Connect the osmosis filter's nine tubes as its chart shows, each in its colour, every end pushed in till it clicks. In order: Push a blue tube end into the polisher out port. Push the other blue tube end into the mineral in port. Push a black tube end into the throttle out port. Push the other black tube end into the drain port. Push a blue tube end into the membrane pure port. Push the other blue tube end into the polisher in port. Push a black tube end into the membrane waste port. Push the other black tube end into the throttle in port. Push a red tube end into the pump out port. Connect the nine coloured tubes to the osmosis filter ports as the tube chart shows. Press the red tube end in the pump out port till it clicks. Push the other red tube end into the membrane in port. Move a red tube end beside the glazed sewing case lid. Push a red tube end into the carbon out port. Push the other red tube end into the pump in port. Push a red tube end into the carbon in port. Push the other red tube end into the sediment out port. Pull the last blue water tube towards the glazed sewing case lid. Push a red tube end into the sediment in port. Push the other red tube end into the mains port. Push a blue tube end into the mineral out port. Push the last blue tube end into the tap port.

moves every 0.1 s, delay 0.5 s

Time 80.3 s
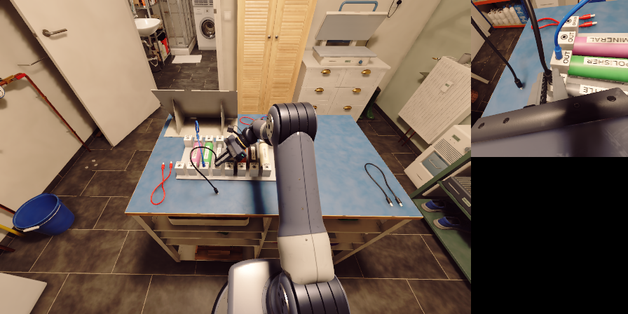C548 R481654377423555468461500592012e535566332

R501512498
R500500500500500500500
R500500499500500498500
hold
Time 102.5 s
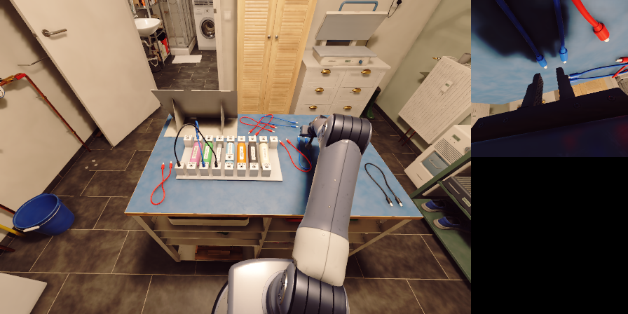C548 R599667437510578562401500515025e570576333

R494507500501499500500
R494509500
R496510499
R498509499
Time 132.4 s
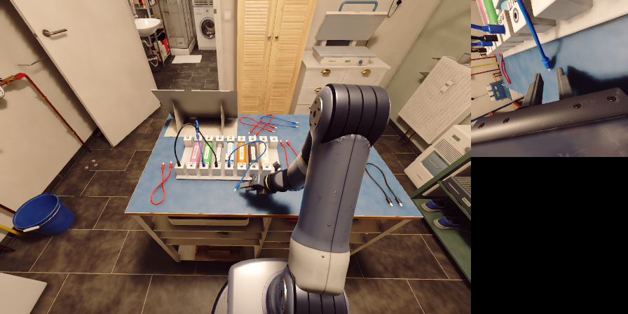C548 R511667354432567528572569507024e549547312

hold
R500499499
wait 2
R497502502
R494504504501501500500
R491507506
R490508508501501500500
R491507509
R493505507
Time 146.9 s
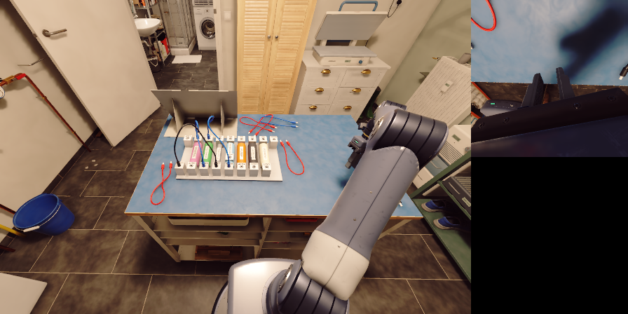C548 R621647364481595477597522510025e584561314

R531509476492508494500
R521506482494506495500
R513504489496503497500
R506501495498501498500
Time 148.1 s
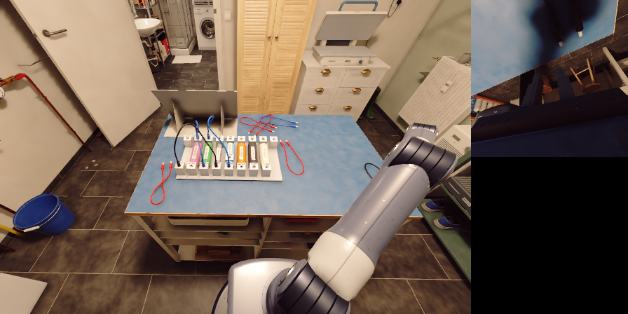C548 R654657342490588454598500479025e601578313

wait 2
B500496500
B500483500
B500468500
B500459500
B501460500
B501470500
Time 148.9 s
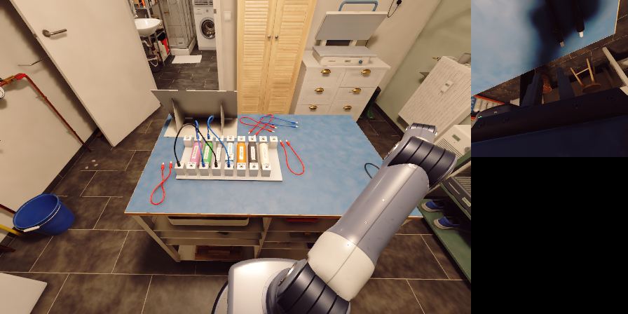C548 R654657342490588454598500479025e601578313

B500485500
hold
R497497499
hold
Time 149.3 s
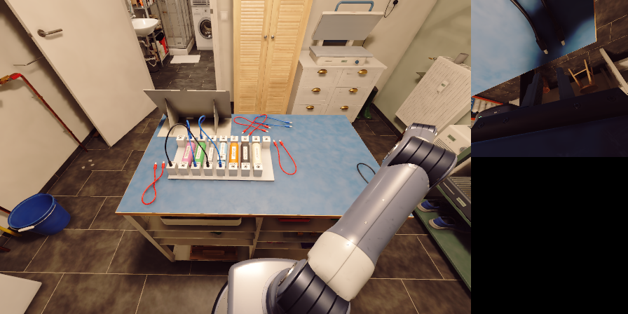C548 R654657342490588454598500479025e601578313

hold
hold
hold
R499502499
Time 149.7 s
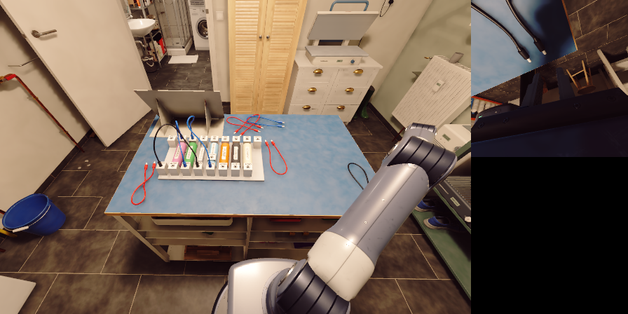C548 R653657342490588454598500479025e601578313

R499506499
R500512499
R500517499
R499519499
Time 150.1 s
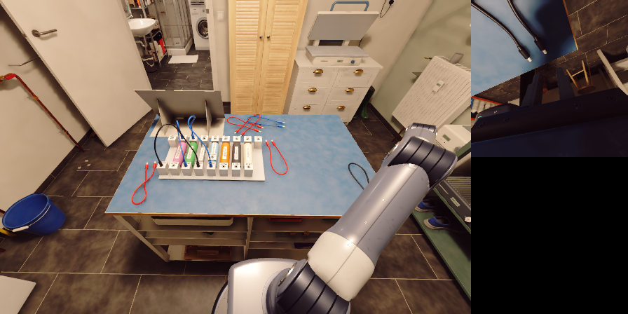C548 R654657342490588454598500479025e601578313

R499517499
R499512499
R499507499
hold
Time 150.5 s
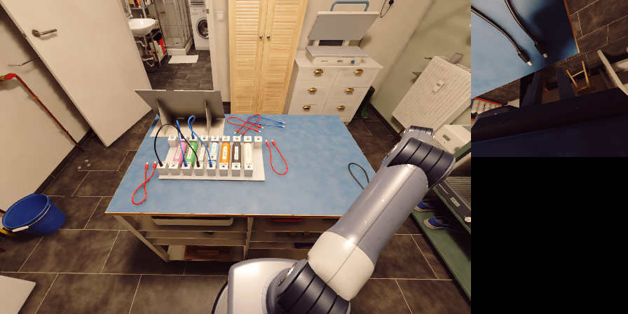C548 R654661342490588454598500479025e602579313

hold
hold
R499497500499497500500
R499496501497494500500
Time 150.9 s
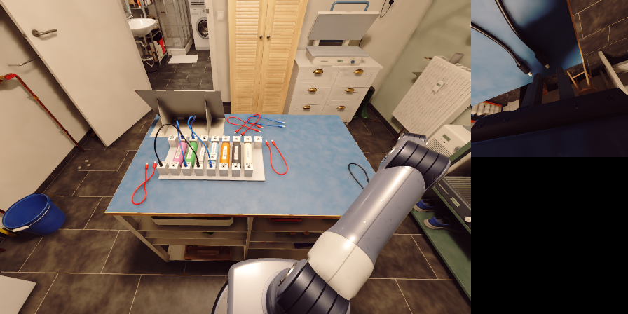C548 R654667341490588454598500479025e603582314

R498497503496491500500
R497499503496489501500
R496504504497492501500
R496508503498496500500
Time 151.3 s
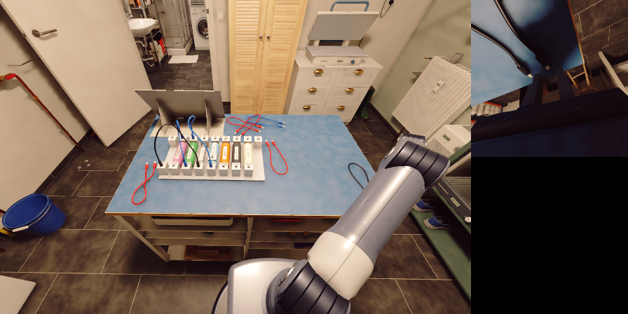C548 R654668341490588454598500480025e603583315

R497506502
hold
hold
hold
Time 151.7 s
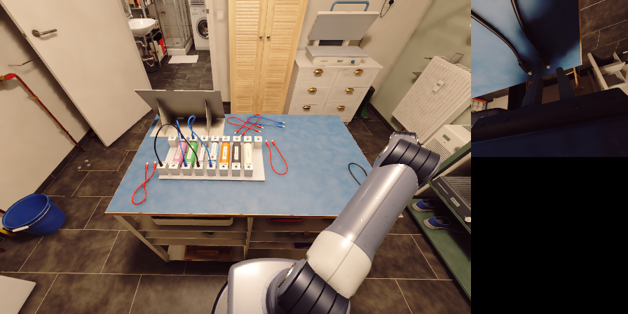C548 R653667343496585448600500493025e601583317

R500504498
R500509498501501500500
R500512498
R500512498
R499511498
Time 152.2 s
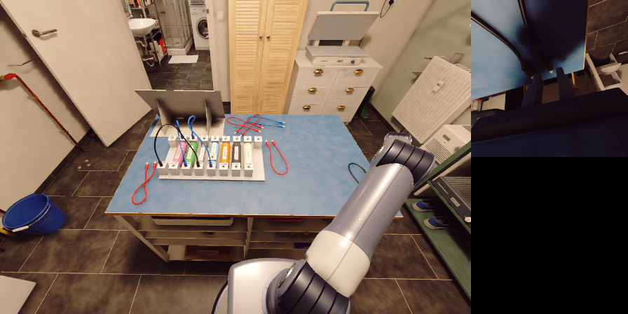C548 R652669344498585447600500496025e601585318

R499507499
hold
R500504499500500500475
hold
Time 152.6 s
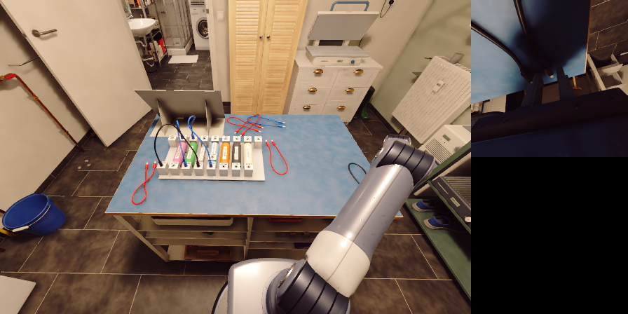C548 R652673343497585448600500495025e601586319

R499504499
hold
hold
hold
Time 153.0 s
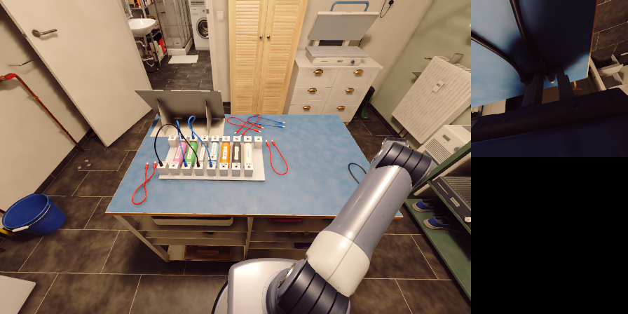C548 R653675343497585447600500495025e602588319

R499500500501500500500
R498495501
R494486504502498499500
R489476507503497499500
R481469509503496501500
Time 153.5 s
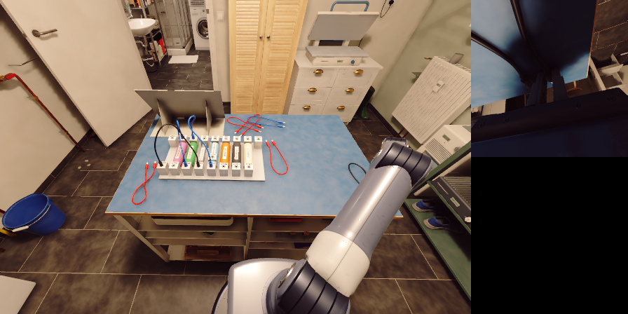C548 R653675343497585447600500495012e602588319

R475467510503495503500
R467468510503494504500
R460471509503493505500
R454473508503492506500
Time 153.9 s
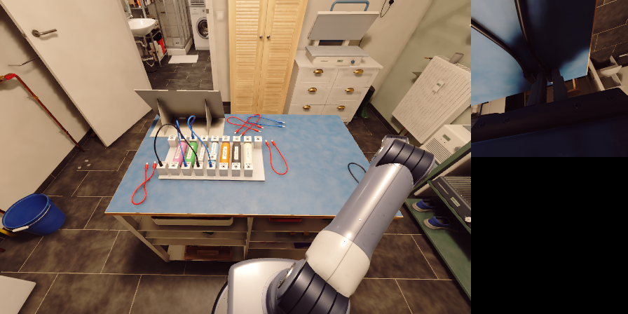C548 R651672345499586449600499497012e600585319

R452475508503491507500
R451477508503490508500
R451479508503490508500
R450480508504490508500
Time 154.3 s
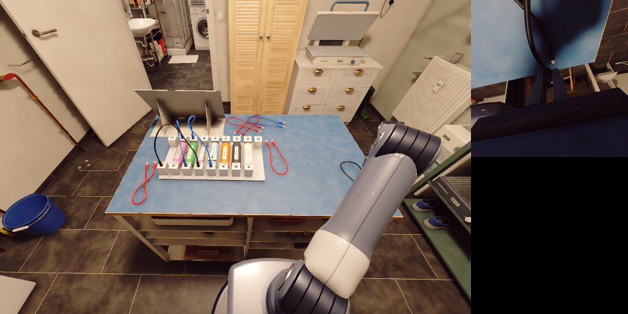C548 R639658349499588453600503505012e592572317

R449480508505490509500
R450480507506489509500
R450480508507489509500
R449480508508489510500
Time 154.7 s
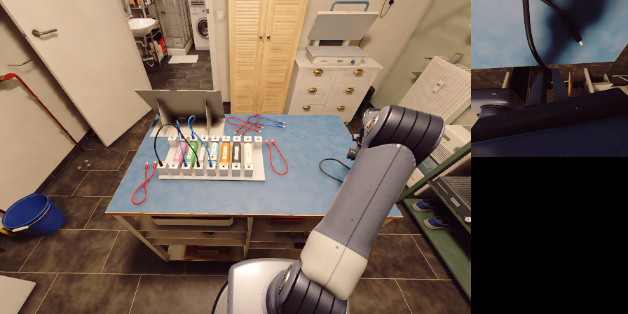C548 R618648353497590457597513520012e580559314

R450481508508489511500
R450481508508489511500
R451481508509489511500
R451480508509488512500
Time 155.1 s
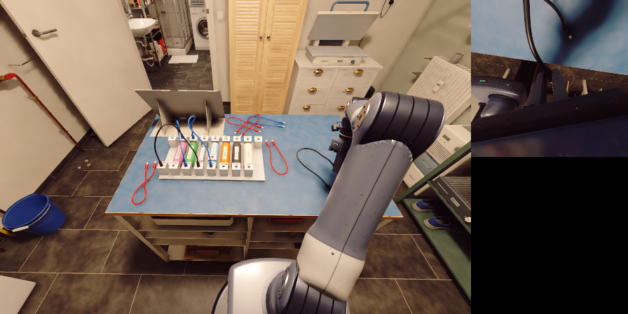C548 R596639356492593463590522537012e569549310

R452480508509488512500
R453481508510488512500
R454481508510489512500
R455482507509489512500
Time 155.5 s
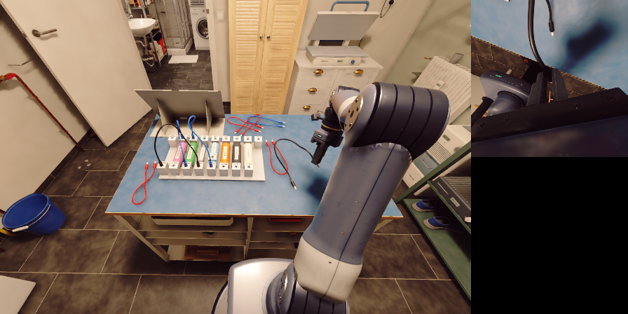C548 R574631360483595472579530554012e559542303

R456482507509489512500
R457482507509489512500
R457481507510489513500
R457481507510489513500
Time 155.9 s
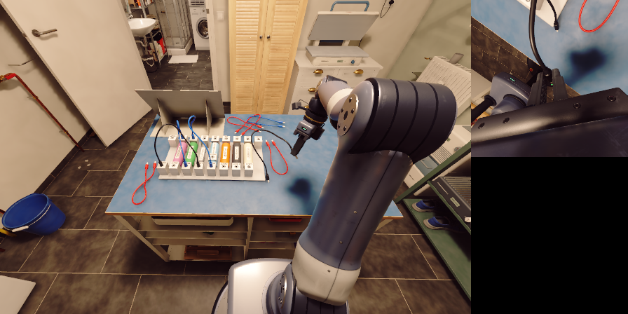C548 R553623363471594481562533571012e552538298

R458482506509490513500
R458482506509490513500
R459482506509489513500
R460481506509490513500
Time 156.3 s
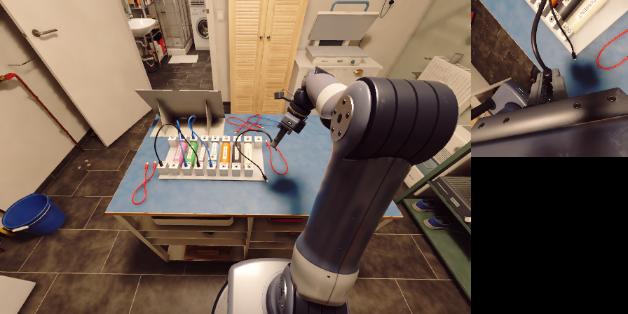C548 R534615367458590488543532585012e548536294

R459481505509490514500
R460482505508490514500
R460482505508490514500
R460481505509491514500
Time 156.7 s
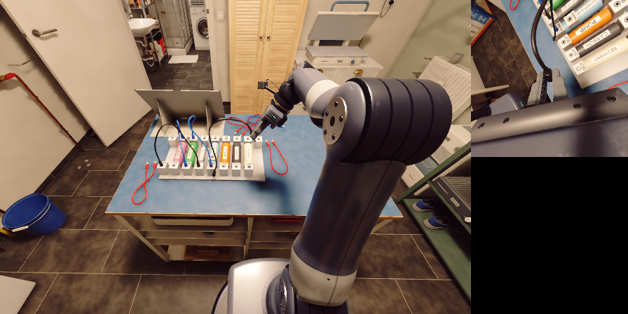C548 R515607369443582492523525594012e545535293

R461481504509492514500
R465483504507492513500
R470485503506493511500
R479489502505496508500
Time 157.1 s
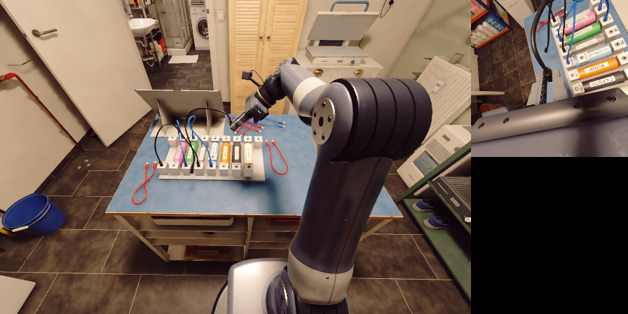C548 R497599372429570491504516599012e542536294

R488493500503498505500
R495496500501499503500
hold
hold
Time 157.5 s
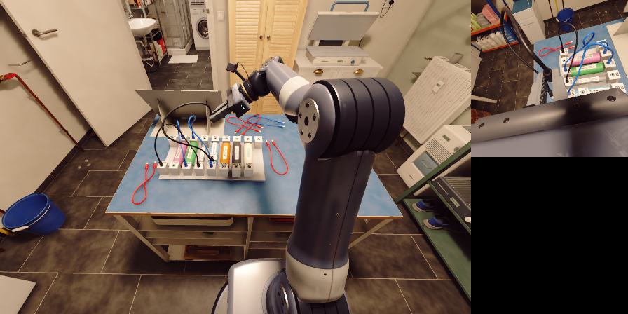C548 R481592374418557489489504599012e539538298

hold
hold
hold
R502500498
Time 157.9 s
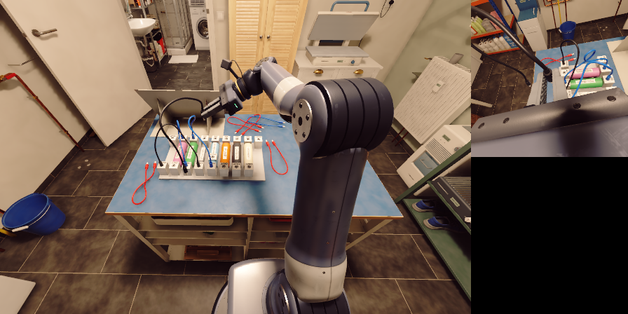C548 R475590375415552489486499599012e537539300

hold
R502499499
hold
hold
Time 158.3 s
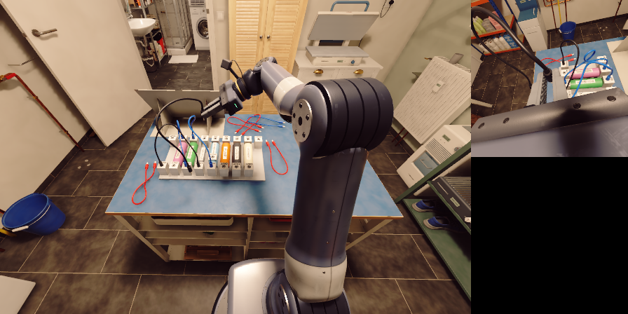C548 R476590375415552489486499599012e537539300

hold
hold
hold
hold
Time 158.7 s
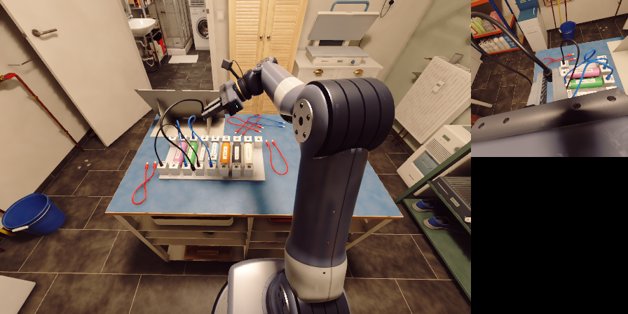C548 R476590375415552489486499599012e537539299

hold
hold
hold
hold
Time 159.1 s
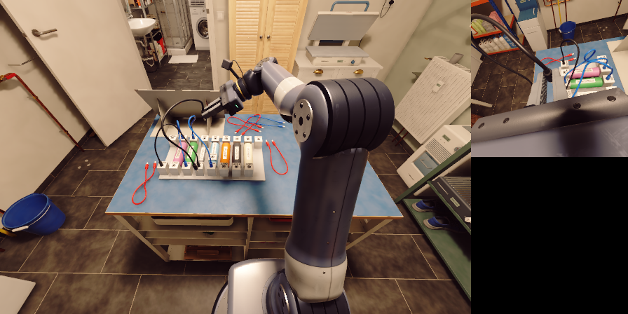C548 R476590375415552489486499599012e537539299

hold
hold
hold
hold
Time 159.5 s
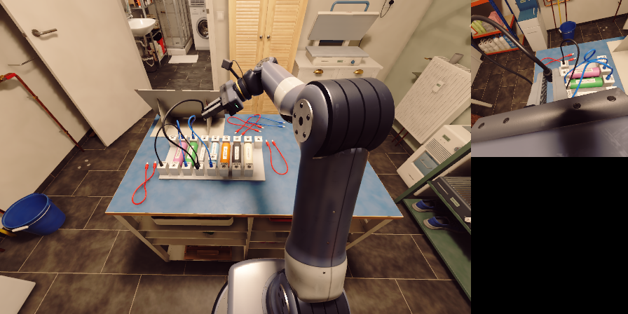C548 R476590375415552489486499599012e537539299

hold
hold
hold
hold
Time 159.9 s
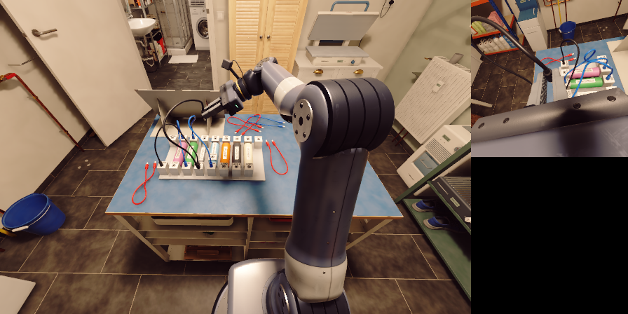C548 R476590375415552489486499599012e537539299

hold
hold
hold
R503503498
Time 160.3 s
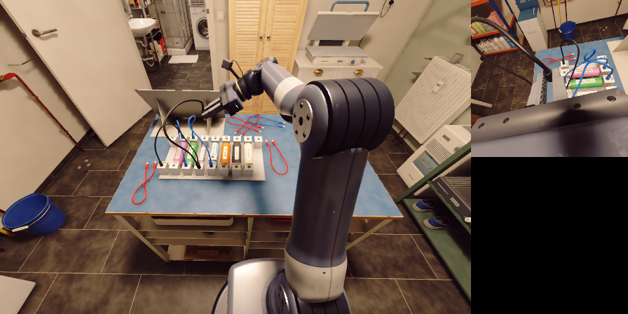C548 R476590375415552489486499599012e537539299

R507508497
R510516496
R512524495
R512533494
R511538495
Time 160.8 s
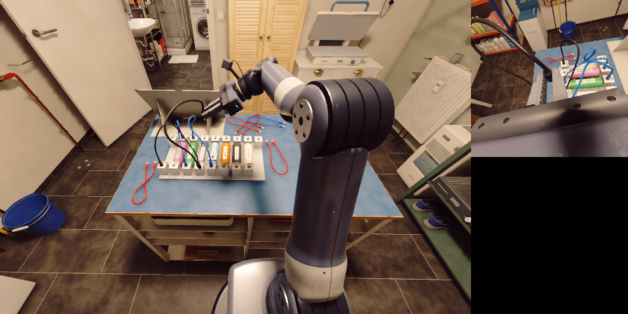C548 R476590375415552489486499599012e537539299

R509541497
R506541498
R503542499
R501542499
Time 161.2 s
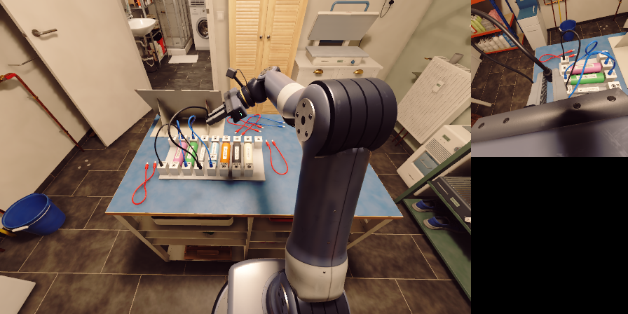C548 R480597373415552489486499599012e538539300

R501541501
R500540505
R499539510
R498535514
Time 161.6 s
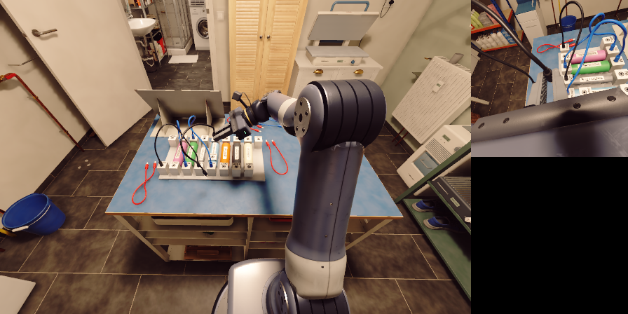C548 R483614372415551489486499599012e539542305

R498529515
R498523514501500500500
R499515510
R499508505
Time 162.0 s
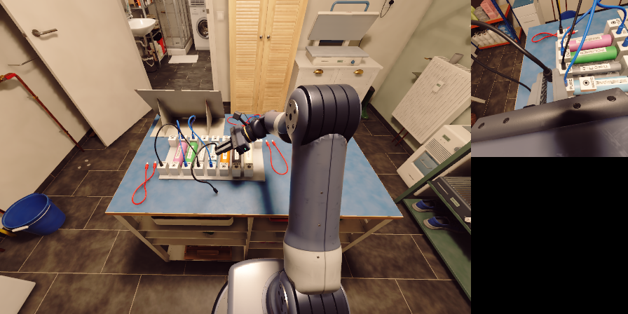C548 R483633373415552489486499599012e539548315

R500503501500500500500
hold
hold
hold
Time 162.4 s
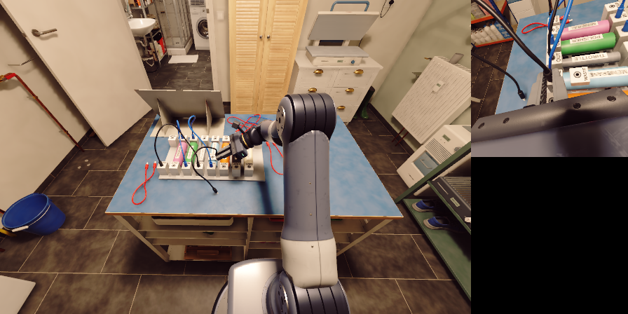C548 R482647379415552488486499599012e538557325

hold
hold
hold
R498500503
